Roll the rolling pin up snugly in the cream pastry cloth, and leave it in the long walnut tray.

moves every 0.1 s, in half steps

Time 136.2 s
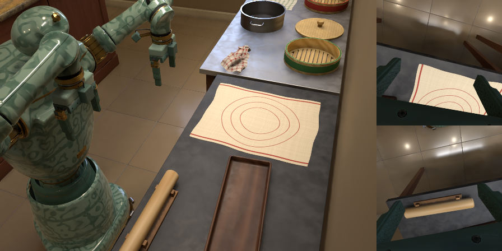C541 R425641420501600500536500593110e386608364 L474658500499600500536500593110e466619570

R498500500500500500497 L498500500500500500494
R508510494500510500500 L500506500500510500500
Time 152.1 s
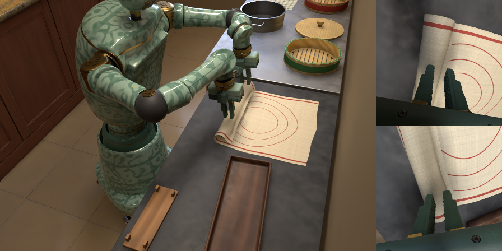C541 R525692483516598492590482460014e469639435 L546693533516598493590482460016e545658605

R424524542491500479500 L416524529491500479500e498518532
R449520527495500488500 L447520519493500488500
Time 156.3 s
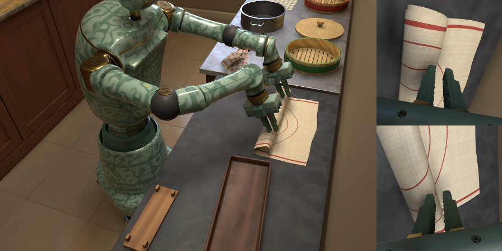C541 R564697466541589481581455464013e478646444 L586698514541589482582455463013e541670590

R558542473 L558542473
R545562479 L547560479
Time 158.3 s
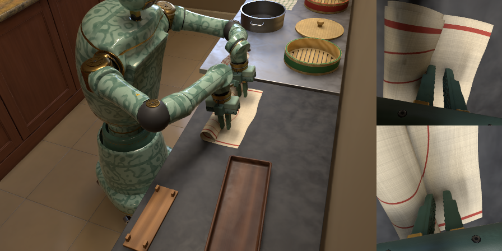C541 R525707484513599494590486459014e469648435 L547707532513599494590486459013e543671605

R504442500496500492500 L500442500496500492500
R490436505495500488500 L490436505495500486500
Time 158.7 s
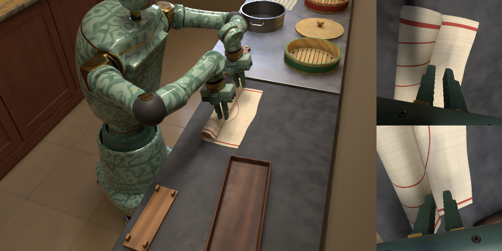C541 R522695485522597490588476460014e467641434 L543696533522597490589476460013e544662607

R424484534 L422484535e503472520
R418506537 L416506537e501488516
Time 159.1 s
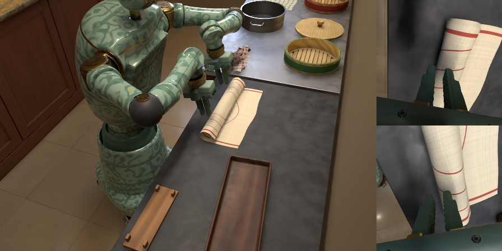C541 R507696492523597490588475460014e465641432 L529697540523597490588475460013e545659610

R492546502 L492546504
R521526491 L523526491
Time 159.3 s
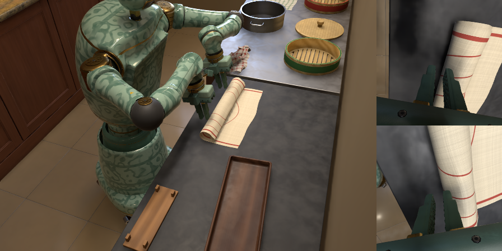C541 R507702492522597490588476460013e465644432 L528703540522597490588476460013e544663610

R541498482e502506500 L541498482
R557486475 L557486475
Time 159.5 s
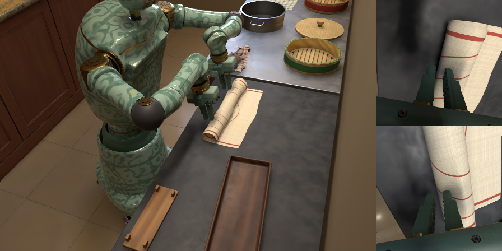C541 R510701490522597490588476460013e466644432 L532702539522597490588476460013e544664610

R566488470 L568488470
R574492468 L574490468e499514480
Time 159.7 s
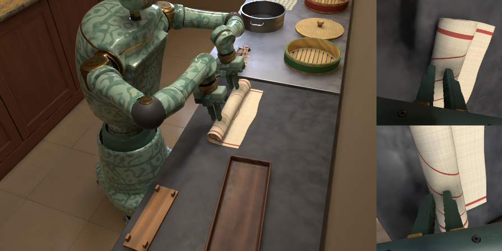C541 R519699487522597490588476460014e466644433 L541700535522597490588476460013e544664609

R578494465 L576492466e496518474
R576500466 L576498466e496518470
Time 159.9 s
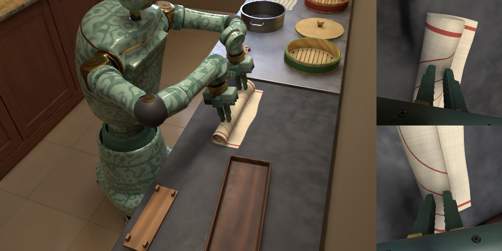C541 R527698483521597490588476460013e468643434 L549699531522597490589476460013e544666606

R572500468500498498500 L572500468498500498500e496518470
R553490477495500488500 L551490477493500488500
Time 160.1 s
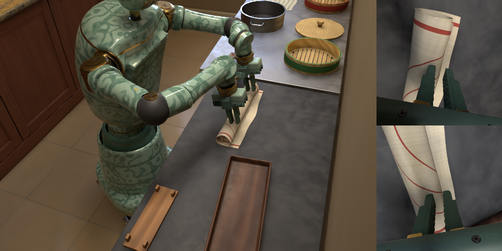C541 R533698480522597490589476460013e470643436 L554698528522597490588476460013e543667603

R525478489491500481500 L525478489491500481500
R475472510491500482500 L475472511493500484500
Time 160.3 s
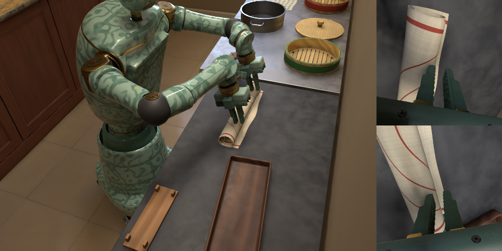C541 R536695479529595487586468461014e470642436 L557696527529595487586468461013e543668602

R432480530 L432480530
R418504537 L418504537
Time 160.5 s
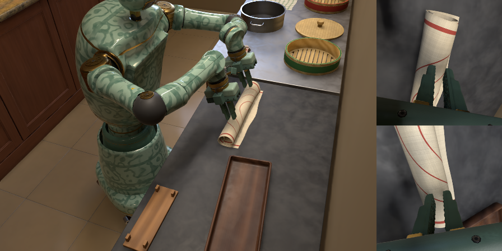C541 R527694483532594486585465462014e467641434 L549694531531594486586466461013e544665606

R428526532 L428526532e497504524
R461544516 L459544518e493530512
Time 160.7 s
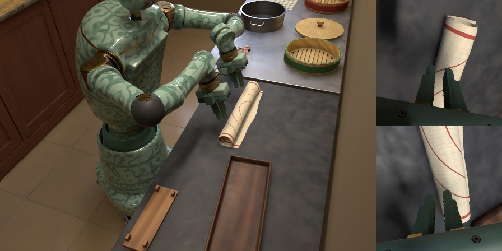C541 R522696485532594486585465462014e466641433 L543697533531594486586465462013e544665608

R492548502 L492548502e490542505
R523526489 L523528491e494530494
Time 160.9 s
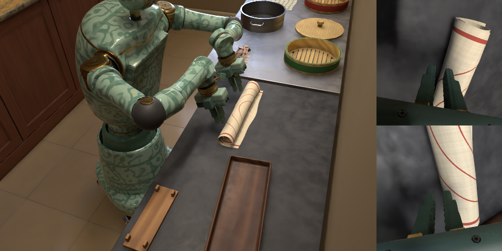C541 R521702485531594486586466461014e466644433 L543703533531594486586466461013e543669609

R543500481 L541500482500500500500
R555486477 L555486475
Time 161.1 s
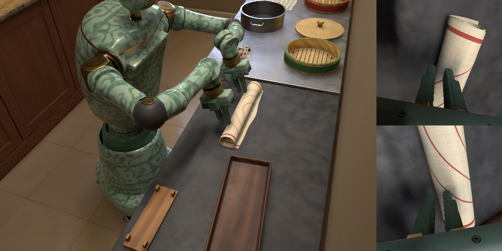C541 R525702484531594486586466461014e467645433 L546702532531594486586466461013e543670608

R564484470 L566484470
R572486468 L572486468
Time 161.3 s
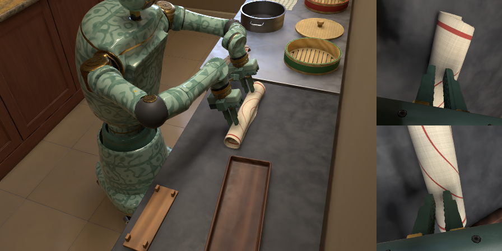C541 R534700480531594486586466461014e468644435 L555700528531594486586466461013e543670605

R576488466 L576488468e496508462
R576494468 L576494468
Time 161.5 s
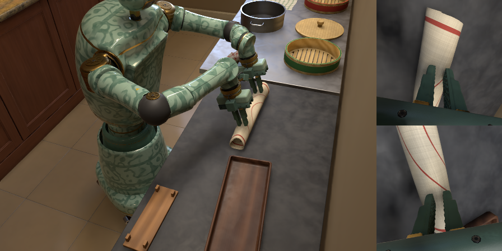C541 R542698476531594486586466461013e471643437 L563699524531594486586466461013e542670601

R574500468 L572498468
R559488475 L559488475
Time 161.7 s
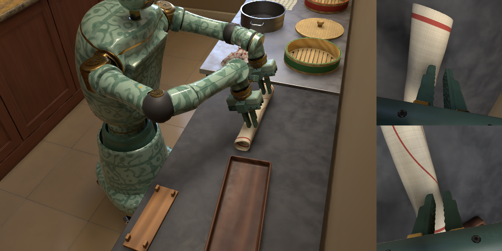C541 R549697473531594486586466461013e473643439 L570698521530594486586467461013e542671597

R539474488502500500503 L541472486
R522462527502500504500 L519450515500500500500
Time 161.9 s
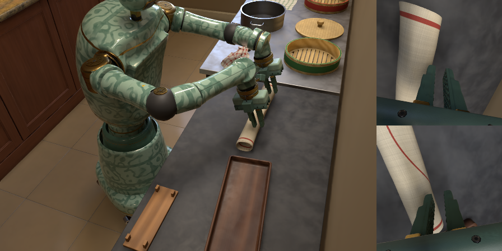C541 R553694472530594487586467461016e475642441 L574695520530594486586467461013e542669594

R504462568505500510532 L501438546502500504511
R499476590505500512500 L496446566502500508500
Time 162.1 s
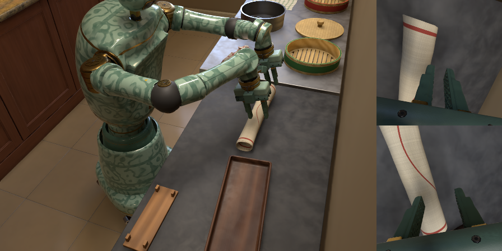C541 R553691481526596488587472461048e479639446 L574688526528595487587469461024e544664597

R497490594507500514536 L496460572505500510531
R497496592507500514500 L494478576505500512500
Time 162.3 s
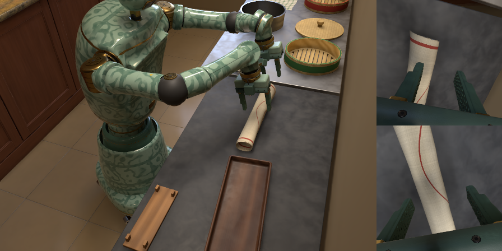C541 R553690491521597491589477460082e483638452 L574685534525596489588472460047e545661603

R497496588507500514500 L493490585507500514523
R497496556 L493494589507498514500e496490568
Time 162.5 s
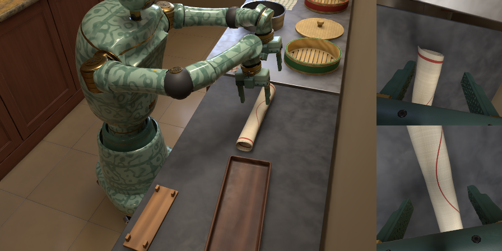C541 R553690498517598492589481459082e487637459 L573684540522597490589476460070e545658610

R497498520 L495496582507500512500
L495498550504500508500
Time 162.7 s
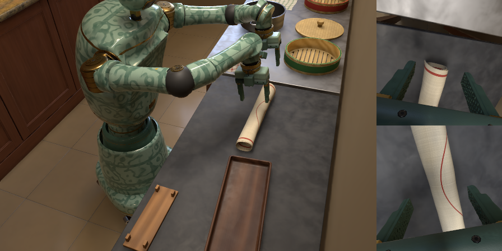C541 R553690500516598493590482459082e488637460 L573684551517598492590481460070e544658617

hold
hold
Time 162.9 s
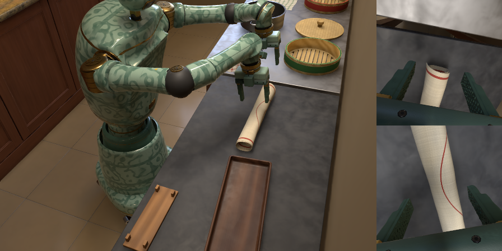C541 R553690500516598493590482459082e488637460 L573684551516598493590482460070e544657619

hold
hold
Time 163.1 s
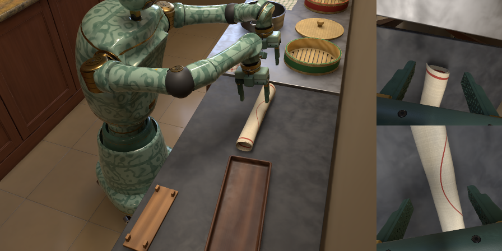C541 R553690500516598493590482459082e488637460 L573684551516598493590482460070e544657619

R512542493e508534504
R525582489
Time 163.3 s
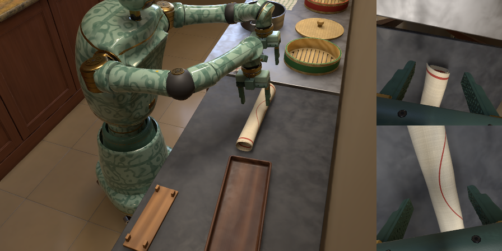C541 R555696499516598493590483459082e488640460 L573683552516598493590482460070e544657619

R523584491500498502500
R512560495500498500500
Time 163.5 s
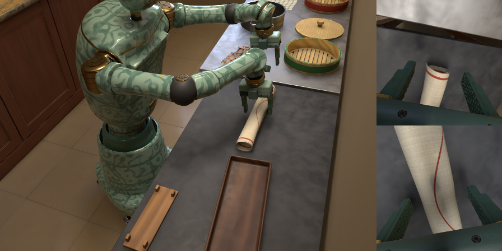C541 R557704498515599493590483460082e489646462 L573684551516598493590483460070e544657619

R502532498
hold
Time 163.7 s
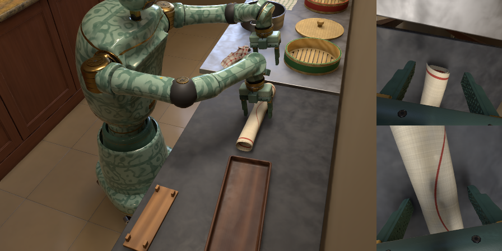C541 R557707498515599493590483460082e489648462 L573684552516598493590482460070e544657619

hold
R500498502500500500460
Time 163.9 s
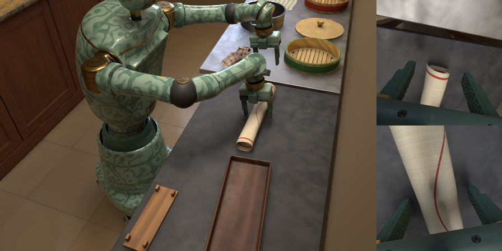C541 R557707498516599493590483460082e489648462 L573684551516598493590482460070e544657619

R500498502500500500460
R498498500500500500460
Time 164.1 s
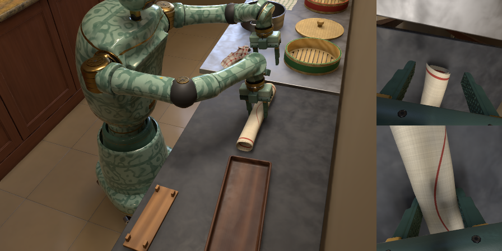C541 R557707498516599493590483460048e490648462 L573684552516598493590482460070e544657619

R498498500500500500490
R500498500500500500490
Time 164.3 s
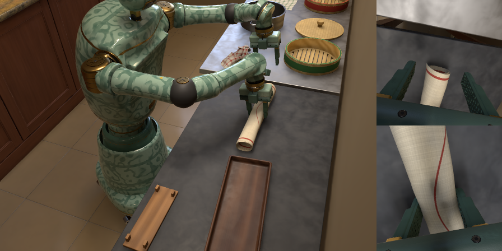C541 R557707498515599493590483460048e490648462 L573684552516598493590482460070e544657619

R500498500500500500490
hold
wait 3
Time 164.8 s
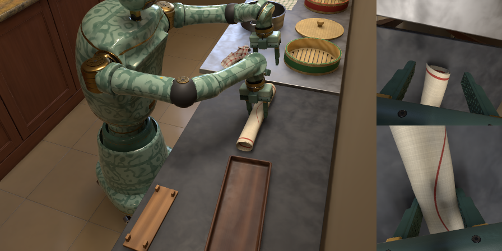C541 R557707498515599493590483460048e490648462 L573684551516598493590482460070e544657619

R498454500
R498412496
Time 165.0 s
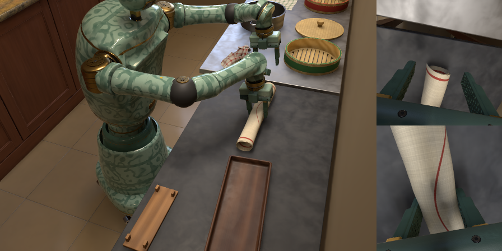C541 R557704498515599493590483460048e490647462 L573684551516598493590483460070e544657619

R491408479500500498500
R485430455
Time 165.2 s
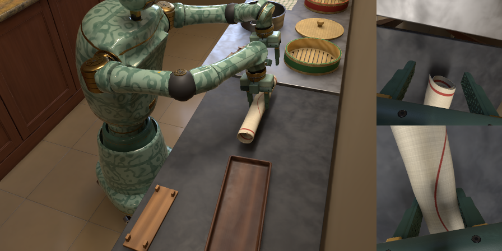C541 R557696497515599493590483460048e488640460 L573684551516598493590482460070e544657619

R480464425500498500500
R474488403500496500500
